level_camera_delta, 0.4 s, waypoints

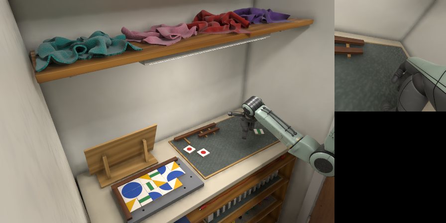R 378 705 975, -2 100 -6, 34 6 94, 34, tips 21 19 135, 21 93 136, 8 52 89, -14 49 80. Camera 769, -3 48 88, 100 6 0

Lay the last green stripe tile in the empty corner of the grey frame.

R618520591507476499500t500500500i500500501m500500500r500500499
